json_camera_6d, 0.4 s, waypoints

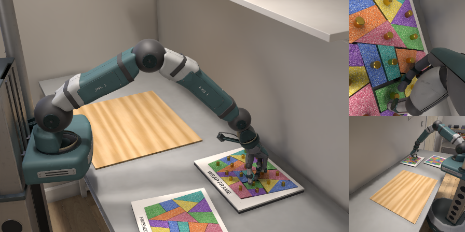R 280 213 1623, 1 100 5, 73 -4 68, 13, tips 19 13 125, 20 42 116, 5 40 64. Base. Camera 985, -4 -89 -46
{"arm": {"position": [0.280, 0.213, 1.623], "rotation": [-0.679, -0.027, 0.734, 0.734, -0.038, 0.678], "gripper": 0.013, "thumb": [0.019, 0.013, 0.125], "index": [0.020, 0.042, 0.116], "middle": [0.005, 0.040, 0.064]}, "base": [0.000, 0.000, 0.000]}

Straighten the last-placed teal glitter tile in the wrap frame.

{"arm": {"position": [0.276, 0.184, 1.646], "rotation": [-0.697, -0.034, 0.716, 0.717, -0.044, 0.696], "gripper": 0.012, "thumb": [0.019, 0.014, 0.125], "index": [0.020, 0.043, 0.117], "middle": [0.005, 0.040, 0.064]}, "base": [0.000, 0.000, 0.000]}
